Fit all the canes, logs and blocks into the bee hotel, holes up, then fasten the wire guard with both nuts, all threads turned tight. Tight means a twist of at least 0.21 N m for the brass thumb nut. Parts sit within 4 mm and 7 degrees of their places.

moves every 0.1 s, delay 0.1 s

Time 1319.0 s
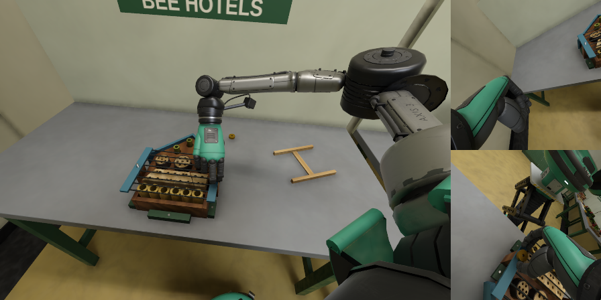C544 R497598333498600499518500402034t515522625i524571625m507572625r490540566l478540559e563528328 L383558272500600500532500405000t522456580i517452625m506457574r490459566l478461560e388529166 E472539

R501500500501468499500i500495500m500495500
Rt500505500m500495500
Rt499500500i500495500m500495500
Ri500495500m500495500
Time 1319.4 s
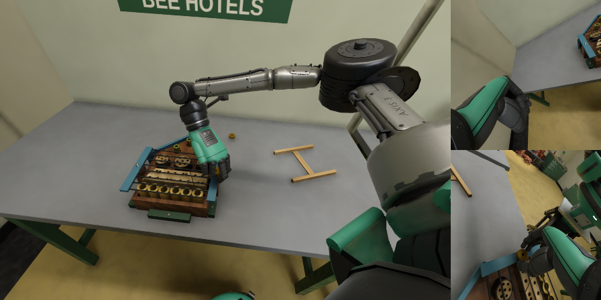C544 R497597333499600499563500423027t516525625i524567625m507567625r490540566l478540559e554526329 L383557272500600500532500405000t522456580i517452625m506457574r490459566l478461560e388529166 E472539

Ri500495500m500495500
Ri500495500m500495500
Ri500500499m500495500
Ri500501500m500497500
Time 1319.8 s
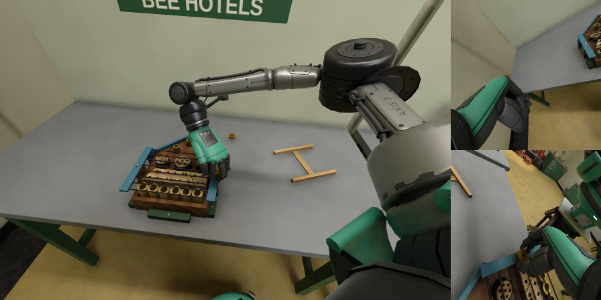C544 R497597333499600500563500423023t515523625i524562625m507560626r490540566l478540559e554526329 L383557272500600500532500405000t522456580i517452625m506457574r490459566l478461560e388529166 E472539

R500500501t501510498i499496499m499497499r500500499
Rt501518496i499492498m499494497r500500497l501500498
Rt501516496
R500500500500509500500t501517495i499492497m500493496r500500497l501500497
R500500500500532500500t501516496r500500497e517501498
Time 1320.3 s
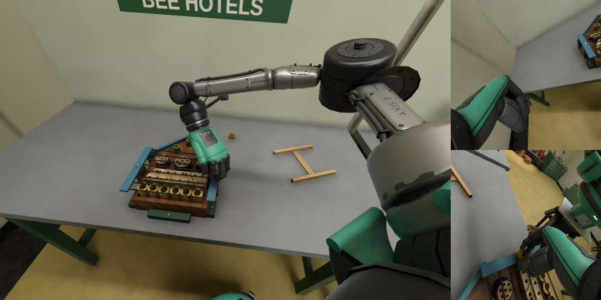C544 R497597333499600500563500422020t515526625i524562625m506560625r490540563l479540557e554526329 L383557272500600500532500405000t522456580i517452625m506457574r490459566l478461560e388529166 E472539

R500500500500552500500l500500498
R501499500500562500500t502516496i498491498r500500497l500500498e543504492
R501499500499563501500t504518495i498490497m500492497l500500498
R501499500499564501500t505521494i498489497m500491496r500501497l500501498e552501483
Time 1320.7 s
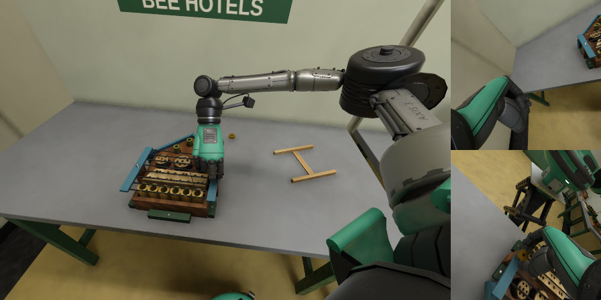C544 R497598333500600501496501400019t512527624i524561625m506560625r490540560l479540555e564527328 L383557272500600500532499405000t522456580i517452625m506457574r490459566l478461560e388529166 E472539

R501499500500564501500t506522493l500501498
R502499500500564500500i497489496m499490495r500501498l500501498
R502500500500561501500t506521494l500501498e547500472
R502499500500554501500m499489495r499501499
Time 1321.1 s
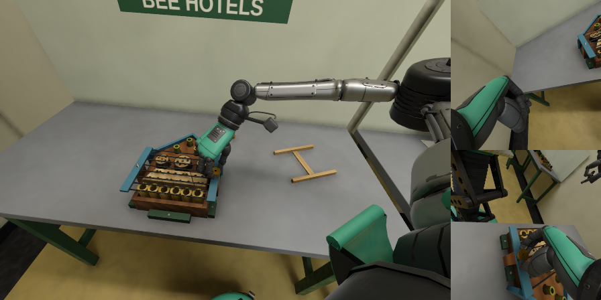C544 R497598333501600501420501440018t513528624i525561626m506561625r490541557l478541552e585528320 L383557272500600500532500405000t522456580i517452625m506457574r490459566l478461560e388529166 E472539

R502499500500548501500
R502500499500545501500
R501500499500543500500t505519494i497486495r500501499
R501500499500541500500
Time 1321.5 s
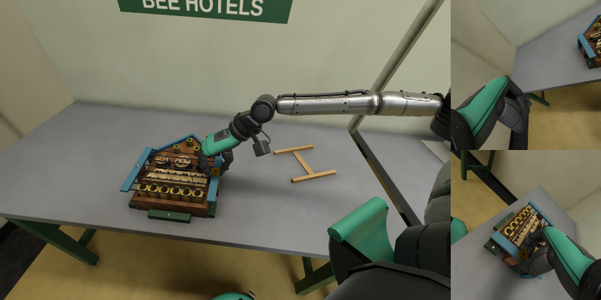C544 R497598334500600500400500503018t514528624i524562626m505561625r490542557l478542551e597528311 L383557272500600500532499405000t522456580i517452625m506457574r490459566l478461560e388529166 E472539

R501500499500541500500
R501500498501542500500
R501500499501543500500
R501500499500547500500
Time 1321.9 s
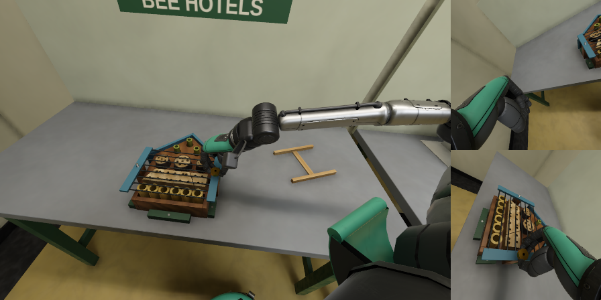C544 R497598334501600500418501558018t514528624i524562626m505561625r490542556l478542551e599529309 L383557272500600500532500405000t522456580i517452625m506457574r490459566l478461560e388529166 E472539

R500500499500554500500e464491528
R500500499500559500500
R500500499501562499500
R499500499500563499500e436496531
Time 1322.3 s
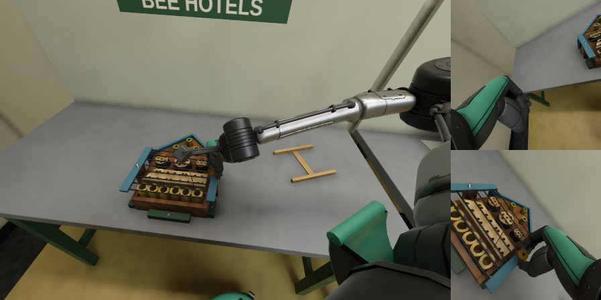C544 R497598334500600499481501598018t515528624i524562626m505560625r490542556l478542551e587527318 L383557272500600500532500405000t522456580i517452625m506457574r490459566l478461560e388529166 E472539

R499500499500563499500
R499500499500563499500t502511497i499493498m500495498e442502516
R499500499499563499500t501501500i500499500m500499500e446489509
R499499499500552499500t501499500i500501500m500501500e459479504
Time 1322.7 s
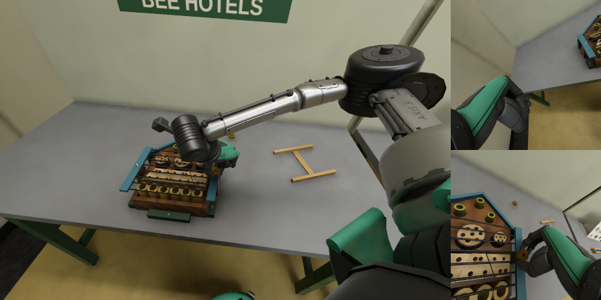C544 R497598334500600499564501577019t514527624i524562625m505560625r490542556l478542551e564527328 L383557272500600500532500405000t522456580i517452625m506457574r490459566l478461560e388529166 E472539

R498499499500530499500t501499500i500502500m500501500
R499500499t501498500i500503500m500501499
Rt500497500i500502500m500501499
Rt500495500i499507499m500507499r500498502l500499501
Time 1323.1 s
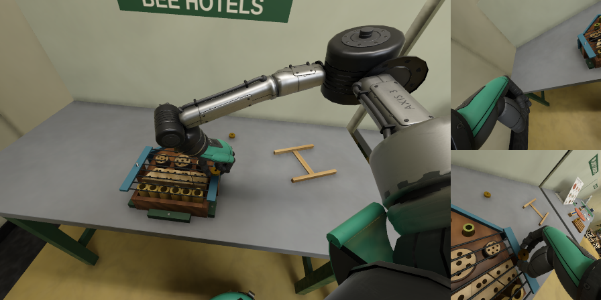C544 R497597334500600499587500548024t515525624i524565626m505564625r490542556l478542551e553522329 L383557272500600500532500405000t522456580i517452625m506457574r490459566l478461560e388529166 E472539

Rt500498500i499506500m501509500r500498506l501498505
Rm501507501l500499504
Rl500499503
Rr500500502l500500502
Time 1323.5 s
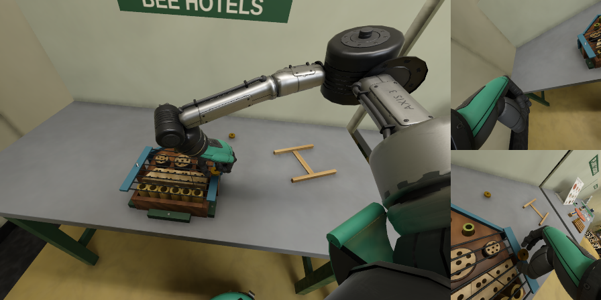C544 R497597334500600499587500549034t515522624i523571626m506572625r490540561l478540555e553522329 L383557272500600500532500405000t522456580i517452625m506457574r490459566l478461560e388529166 E472539

R500500500500497500500r500500502
R500500500500478500500r500500502l501500502e509491498
R500499501501455500500r500500502
R501499500501440500500r500500502l500500502e537487492
